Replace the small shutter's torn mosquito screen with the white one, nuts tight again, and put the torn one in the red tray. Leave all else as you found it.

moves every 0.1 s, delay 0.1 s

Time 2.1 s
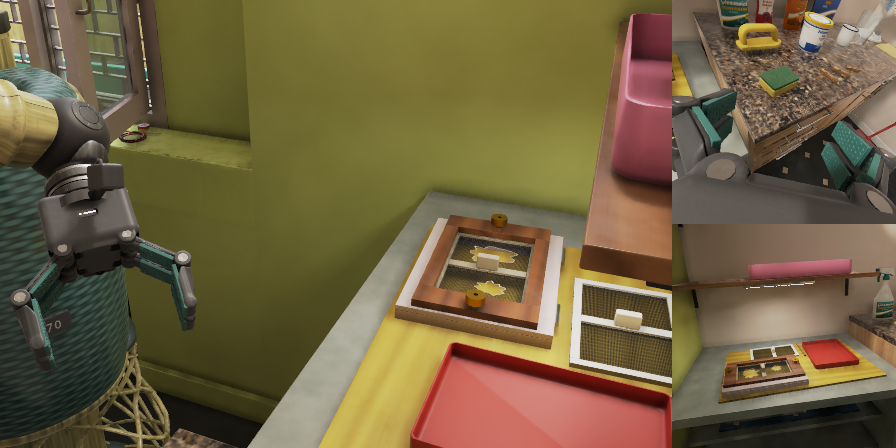C527 R455587368539553424410502456112e363507327

hold
R500498500
R500492500e500492500
R500485500e501484500
R500479501e501479500
R500475501e498478501
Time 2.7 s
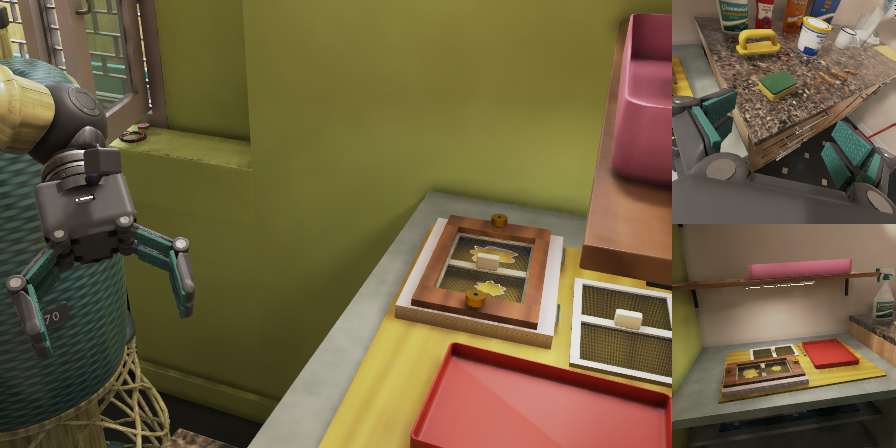C527 R455582368539553424410502456112e362504327

R500474500e497478501
R500477500e499479500
R501478500e500479500
R501479500e500479500
R500479501e500479501
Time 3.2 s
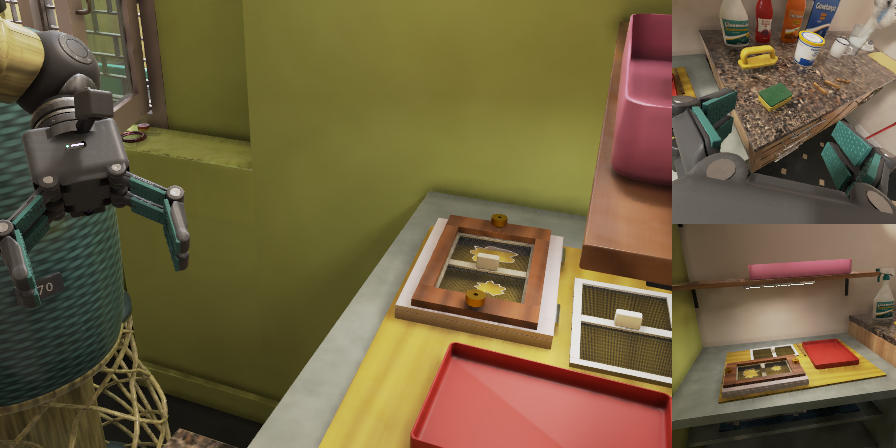C527 R455568368539553424410502456112e361490327

R500480501e500479500
R500480500e500479500
R500480500e501479500
R500483500e503480499
R500490501e505486499
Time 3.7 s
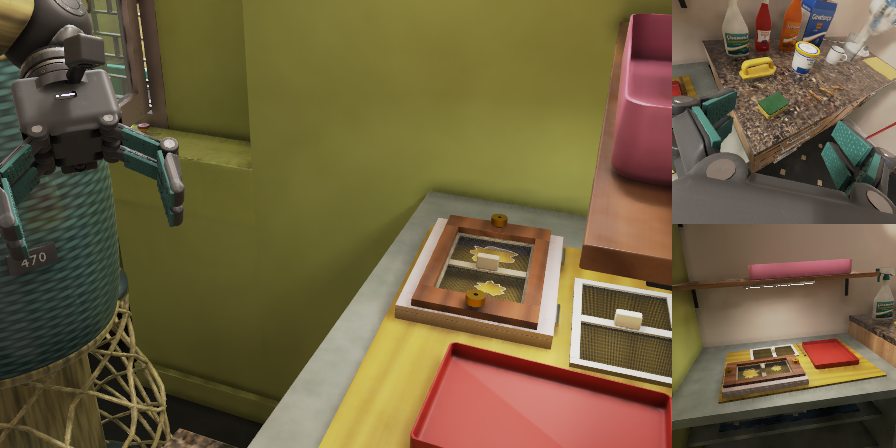C527 R455559368539553424410502456112e361481327

hold
hold
hold
R500499500
hold
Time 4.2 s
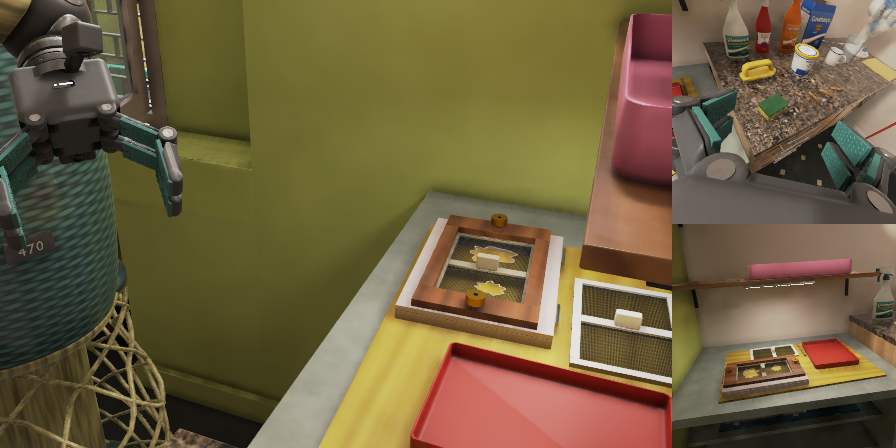C527 R455557368539553424410502456112e363477327

B500500502
B500500509
B500500519
B500500530
R502500501 B500500540
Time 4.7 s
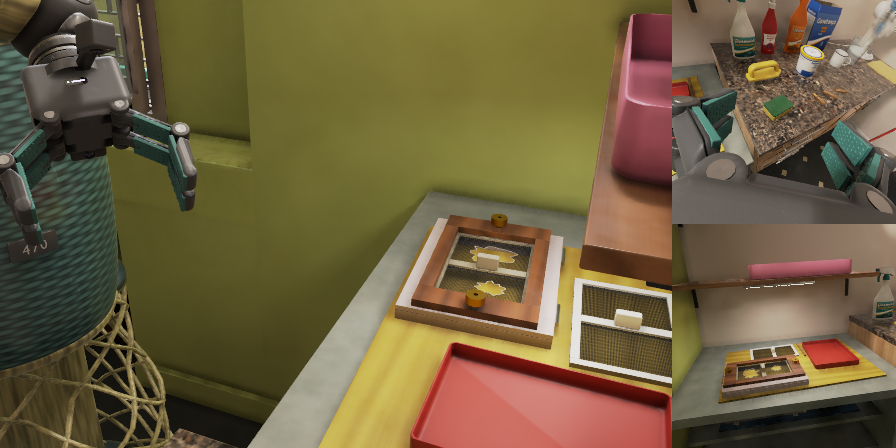C527 R458557372542553426412502452112e366477327

B500500549
B500500557
B500500564
B500500570
R500500501 B500500575
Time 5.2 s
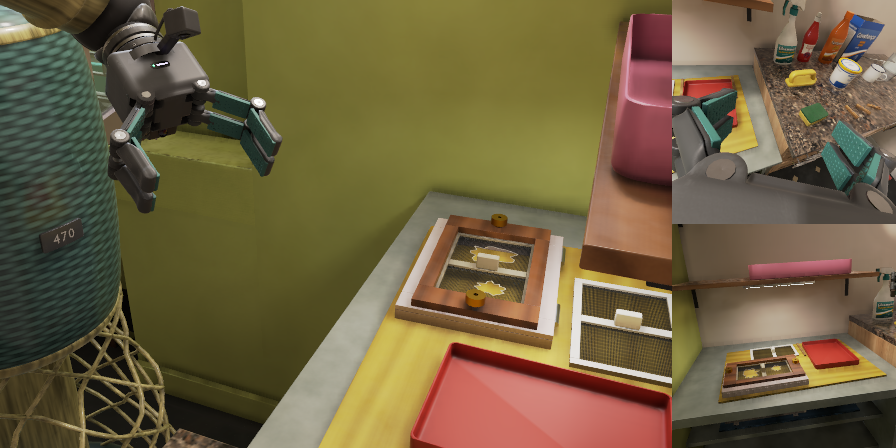C527 R479557394558553438426502433112e401477330

R501500502 B500500578
B500500580
B500500581
B500500579
B500500576
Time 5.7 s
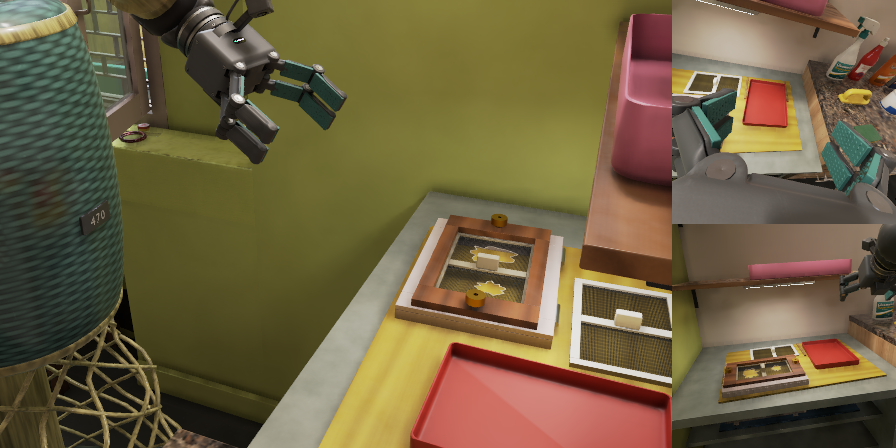C527 R495557426572553455446502416112e433477341

B500500572
B500500567
B500500560
R499499499 B500500551
B500500543
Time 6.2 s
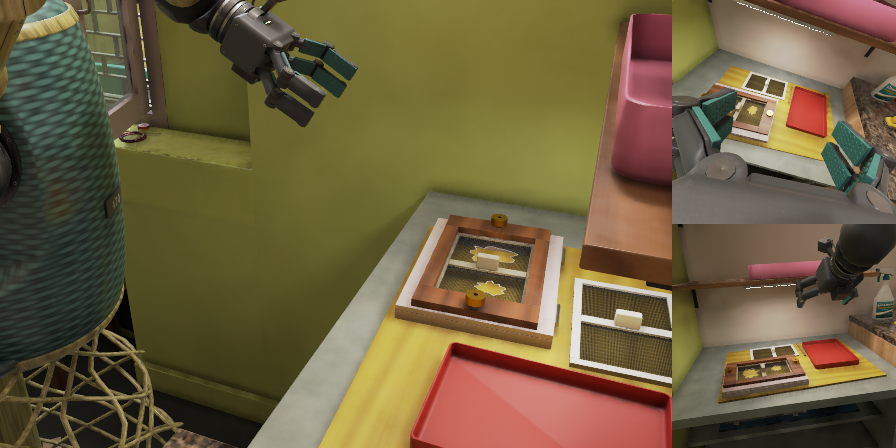C527 R501557457581553474469502405112e464477361

B500500534
R500500500 B500500523
B500500512
R500500498
hold
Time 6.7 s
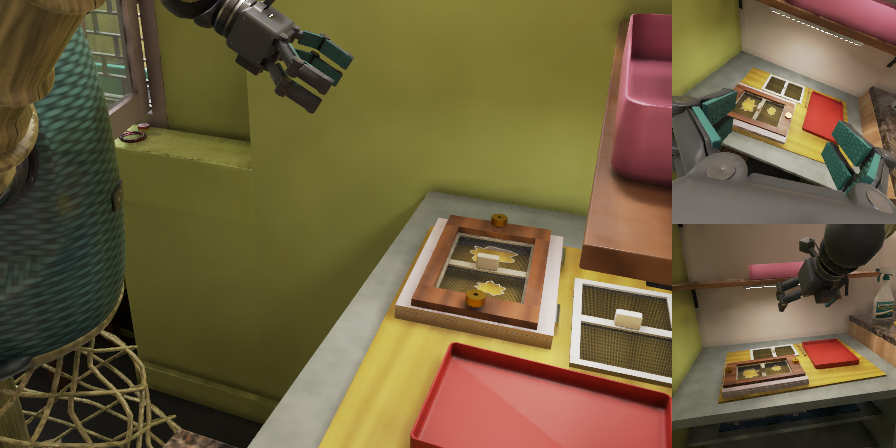C527 R501557469583553482478502403112e475477371

hold
hold
R510501495501500506487
R521502490502500511470
R529503485504500515500
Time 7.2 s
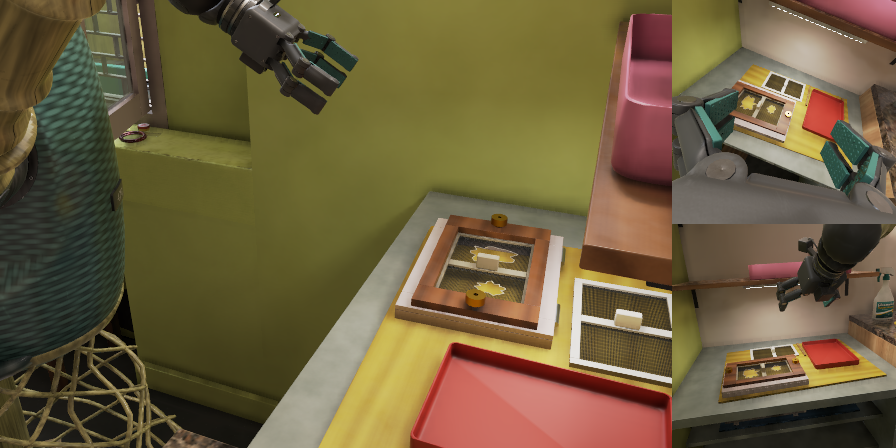C527 R504557468580558482477502403102e476479368

R531505484504500517475
R532509485504500518500
R533513485504500518483
R533518484504500519500e510535473
R533524483504500518491e512536477
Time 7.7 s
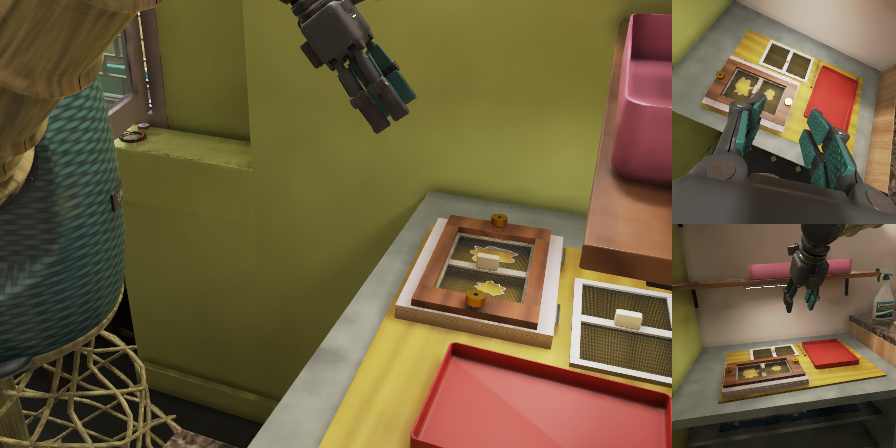C527 R521562459557581487477501403053e478494349

R532532484504500518500e513535481
R531538485504500517500e514534486
R528544487504500515500e514534490
R525547488503500513500e514533492
R522548489503499512500
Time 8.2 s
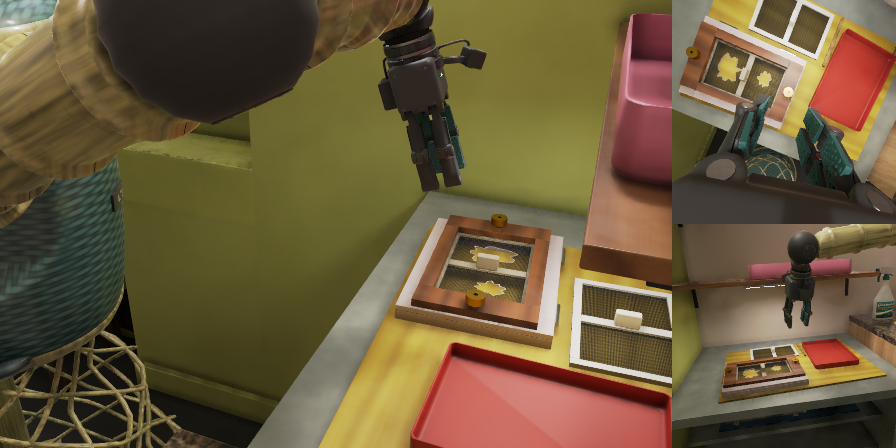C527 R538582451528596494476501403047e486513341

R521549489503500512500
R521548490503500512500
R521547490503500512500
R518539492502500510500e512527501
R513530493501500507500
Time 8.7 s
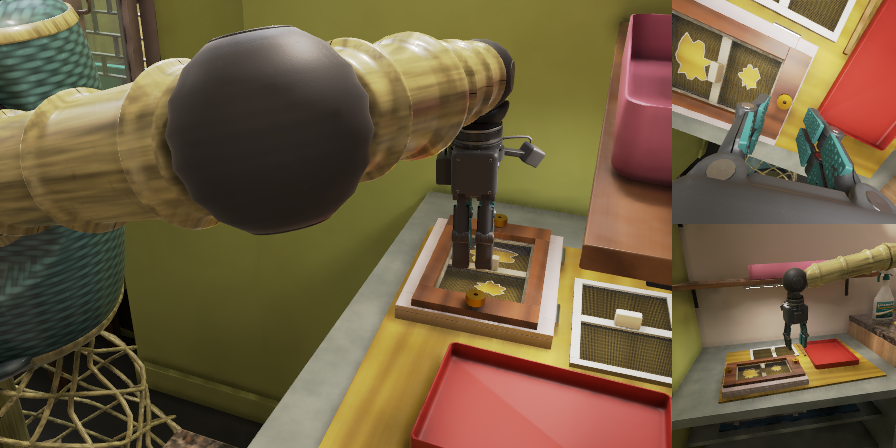C527 R550609445503600499476500403047e494532340

R506516496501500503500
hold
R500499501500500500500
R500499502
hold
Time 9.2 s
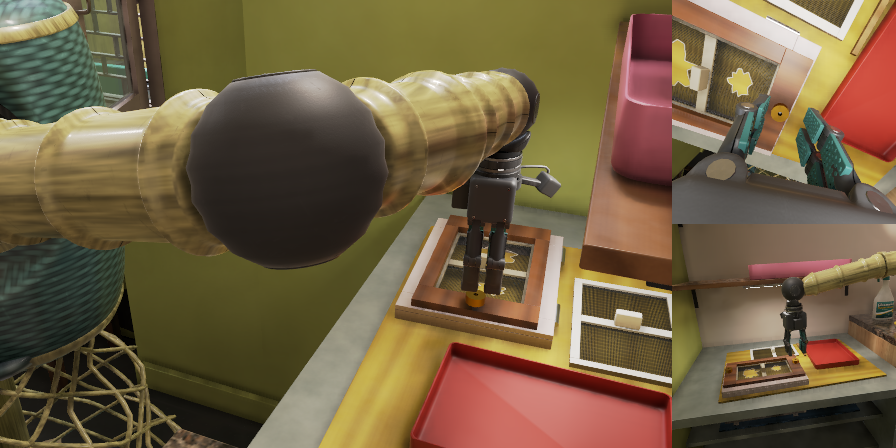C527 R552614444500600500476500403047e495535340

hold
R499499499
R499506501
R497518504
R496524504
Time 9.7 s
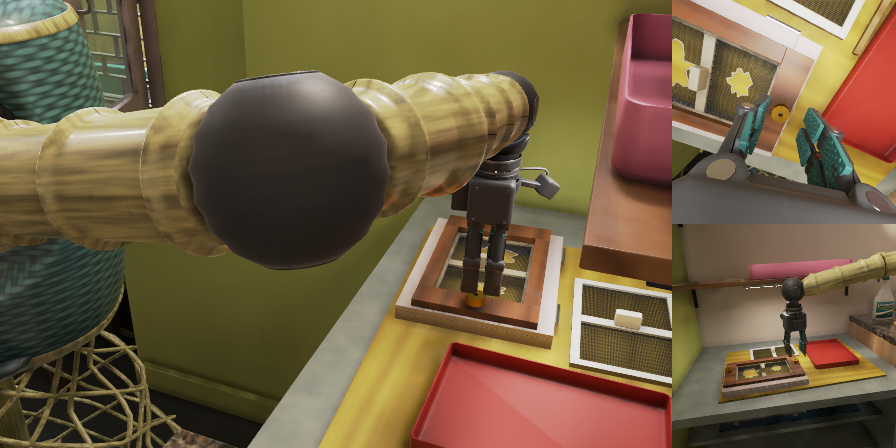C527 R552615445500600500476500403047e496535340

R498521503
R499513501
R499506501
hold
hold
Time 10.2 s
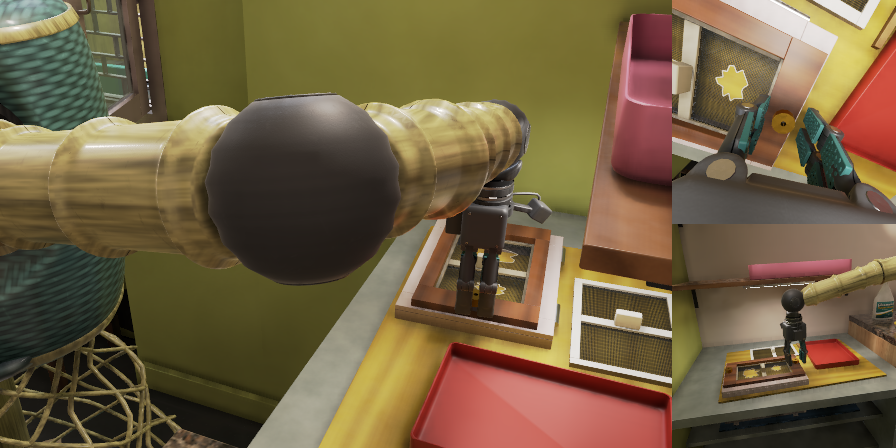C527 R551623446500600500476500403047e497538341

R500500500500500500466
hold
hold
hold
hold
hold
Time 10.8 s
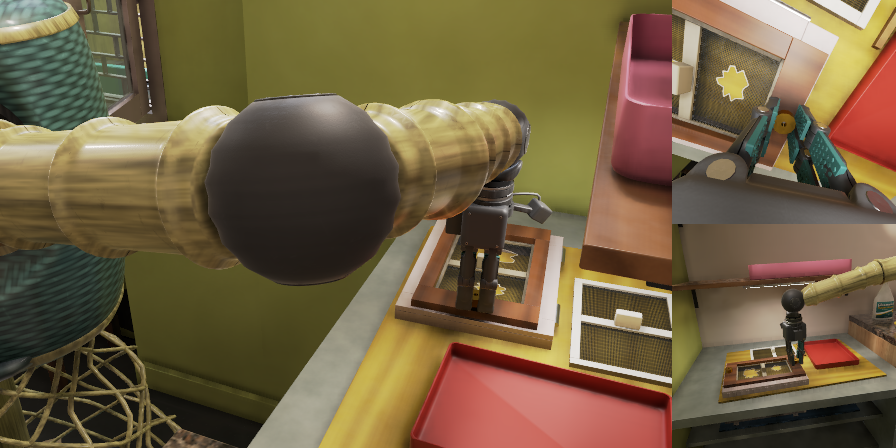C527 R551624446500600500476500403023e497538341

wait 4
R499499501
hold
hold
R500499501500478500500
R500499501500457500500e501508498
R500499502500448500500
R500499502500448500500
R500499501500448500500e501507499
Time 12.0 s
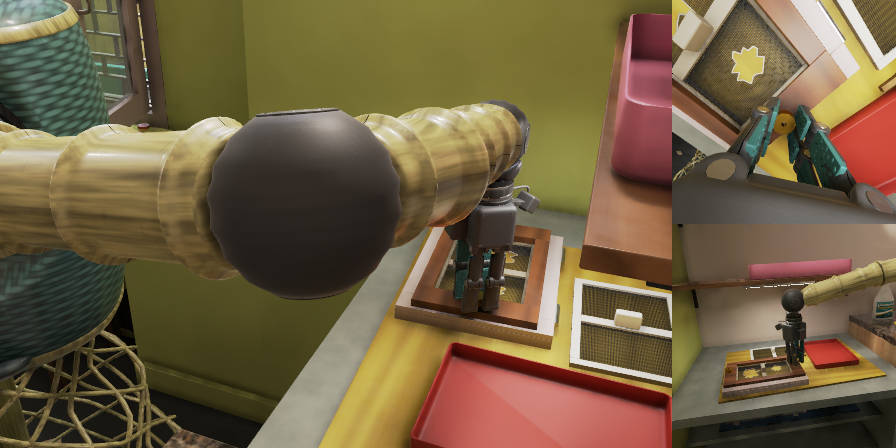C527 R551623446500600500526500404023e498541340

R500499501500448500500
R500499501500448500500
R500499501500447500500e501507499
R500499501500447500500
R500499501500448500500
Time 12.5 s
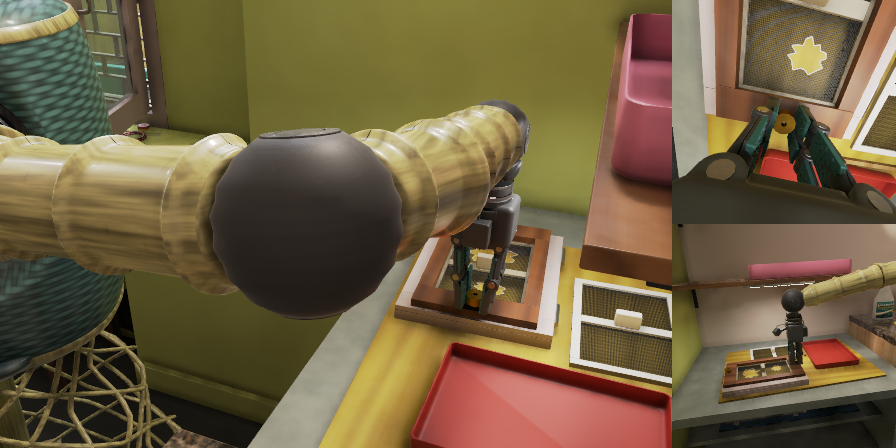C527 R551623446500600500597500477023e498545339

R500499501500448500500e501508499
R500499500500448500500
R500499500500448500500
R500499500500448500500
R500499500500448500500e500506498
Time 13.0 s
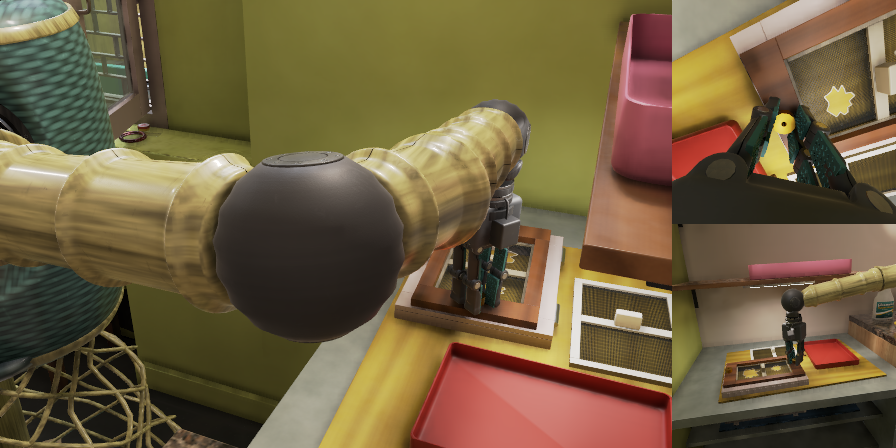C527 R551623446500600500580500560023e498547339

R500499500500448500500
R500499500500448500500
R500499500500448500500e500504499
R500499500500448500500
R499499500500448500500e500507498
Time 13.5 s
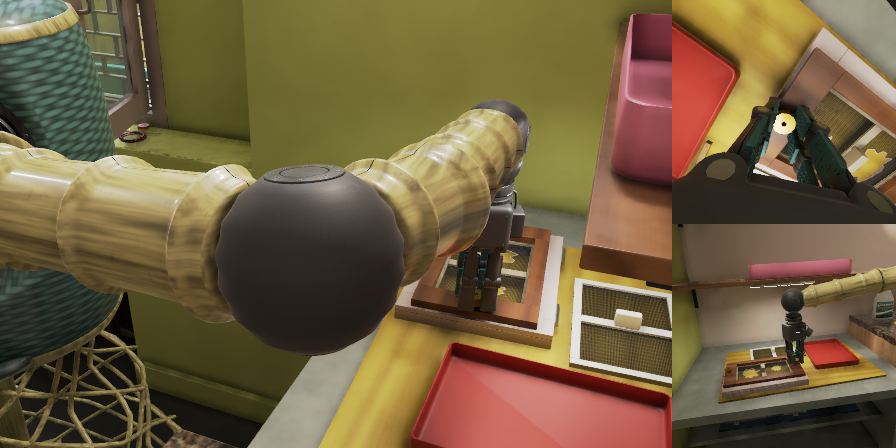C527 R551623446500600500496500600023e498549338

R499499500500448500500
R499499500500452500500
R500499500500469500500
hold
hold
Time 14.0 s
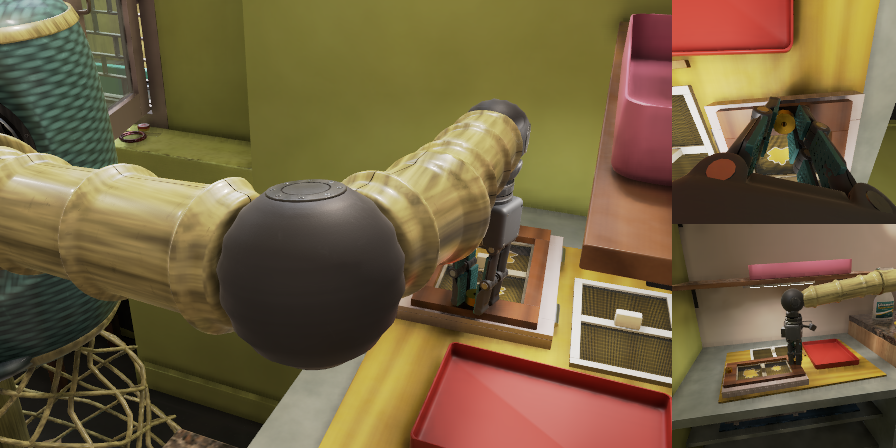C527 R551623446500600500422500563023e498551338

hold
R500499500500500500513
hold
hold
hold
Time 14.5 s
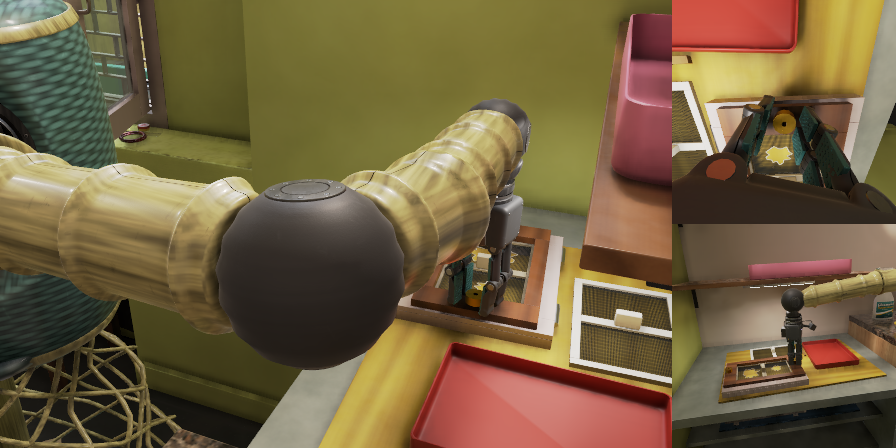C527 R551623446500600500422500562036e498551338

R499500501500512500500
R499500501500532500500e500500500
R500500501500547500500
R500500501500552500500
R500499501500552500500
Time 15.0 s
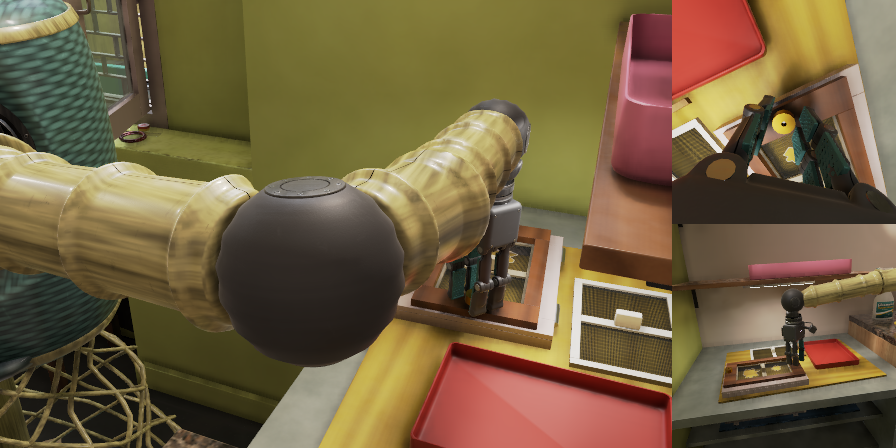C527 R551623446500600500462500593036e498551338

R499499501500552500500e499497499
R499500500500552500500
R500501499500553500500
R500500500500553500500e499495500
R500499501500553500500
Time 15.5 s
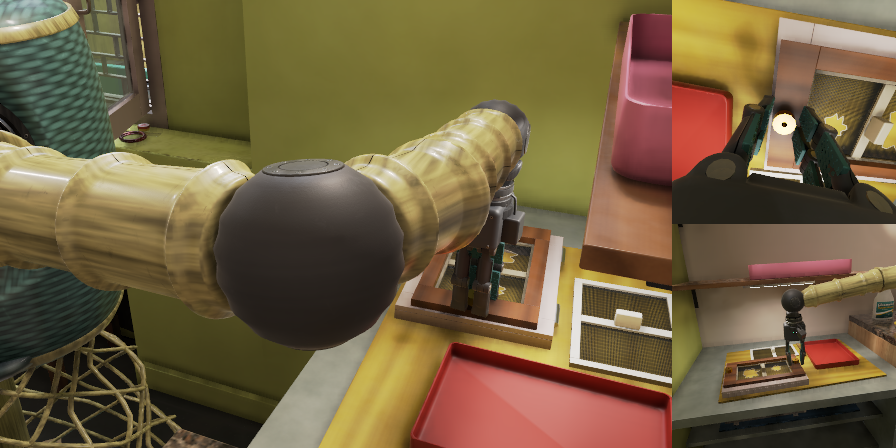C527 R551623446500600500556500583036e498548339

R500499501500552500500
R500499500500552500500e500497501
R500500500500553500500
R500500500500553500500
R500499501500552499500
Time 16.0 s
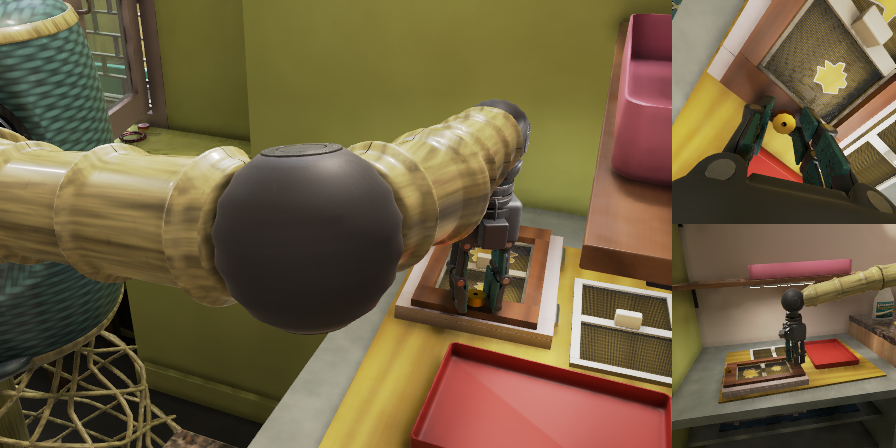C527 R551623446500600500600500499036e498546339

R499499501500552499500e499495500
R499500500500552500500
R500500500500552500500
R500499500500553500500
R500499501501553500500e499495501
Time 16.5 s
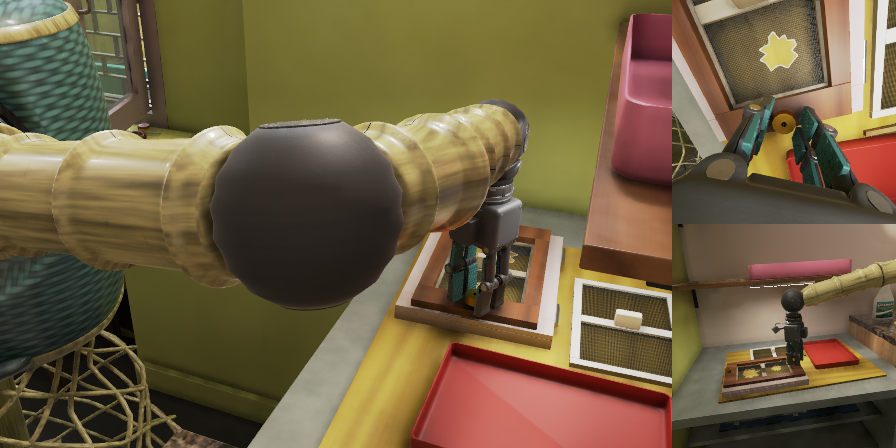C527 R551623446500600500556500417036e498542340

R500499501501552500500
R500500500500552500500
R500500500500552500500e500494502
R499499501500553500500
R499500500500553500500
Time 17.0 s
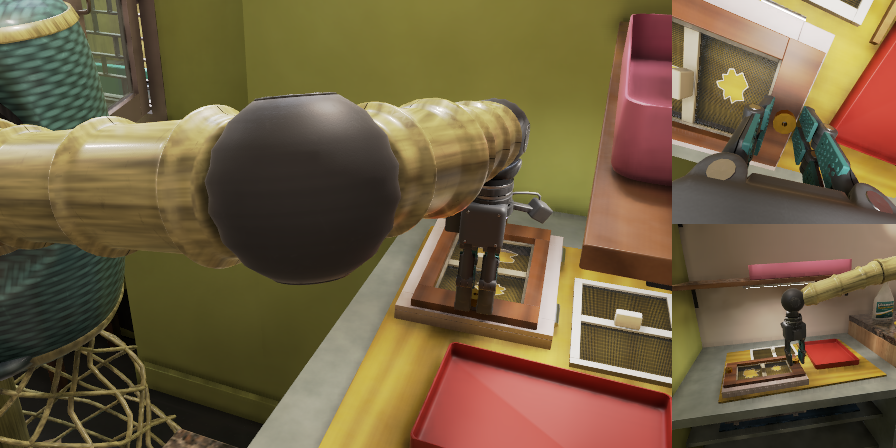C527 R551623446500600500453500412036e497537341

R500500501500552500500e500493504
R500499501500552500500
R500499500500553500500
R500499500500553500500e499492502
R500500501500547500500
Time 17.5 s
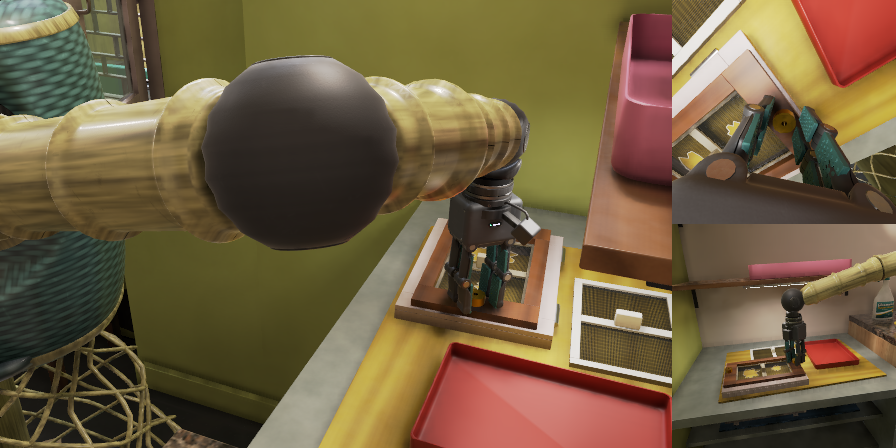C527 R551623446500600500402500480036e497534343

R500500500500528500500
R500500500500510500500
hold
R500500501500500500477
hold
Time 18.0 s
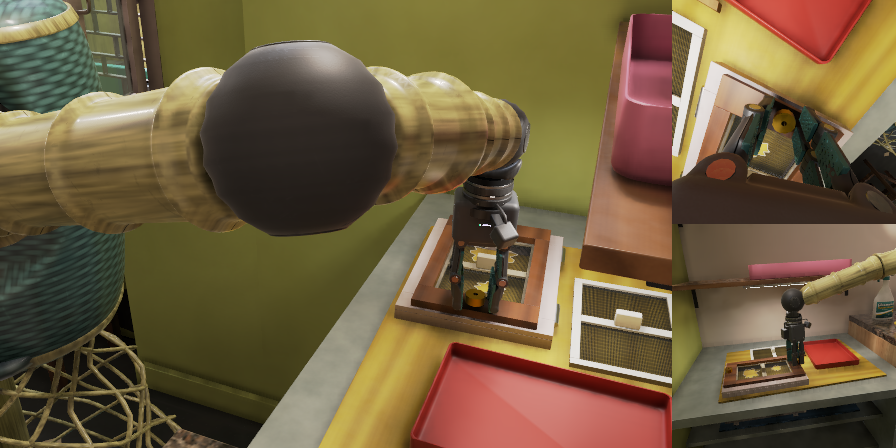C527 R551623446500600500401500516036e497532343

hold
hold
R500500501500494500500
R500499500500476500500
R500499500500457500500
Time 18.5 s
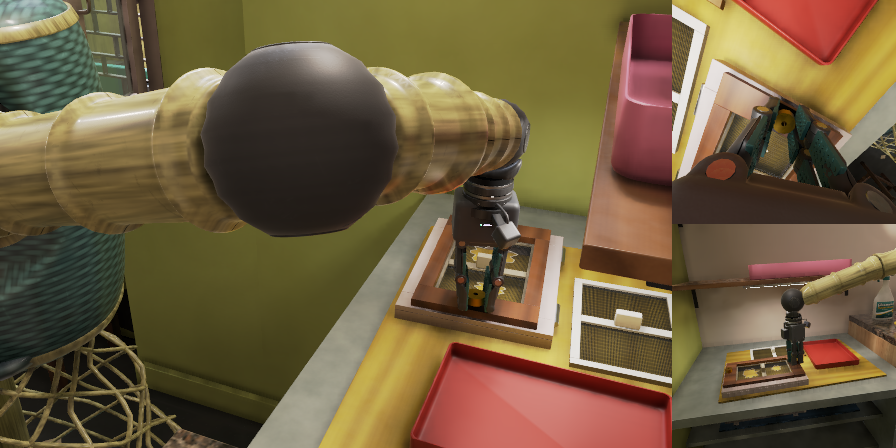C527 R551623446500600500400500508023e497532343

R500499501500449500500e501510497
R500500501500447500500
R500500500500447500500
R500500500500448500500e501509497
R500500500500448500500
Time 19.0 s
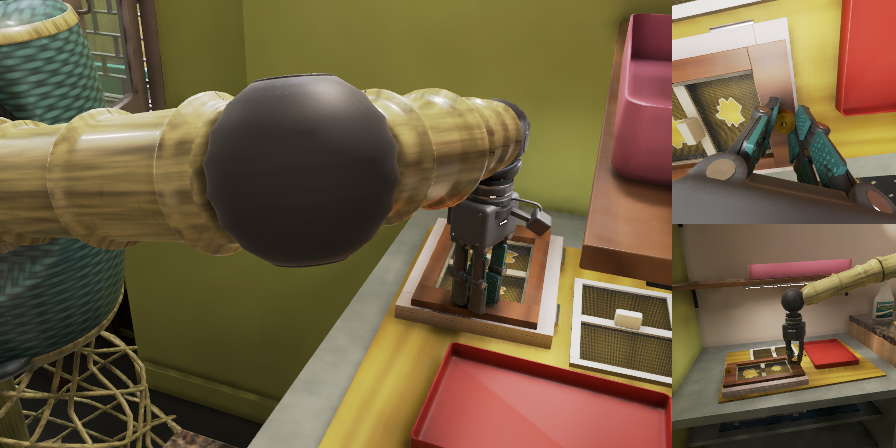C527 R551623446500600500436500424023e497536342

R500500500500447500500e501508498
R500500501499447500500
R500500501499447500500e501509497
R500500501500448500500
R500500500500448500500
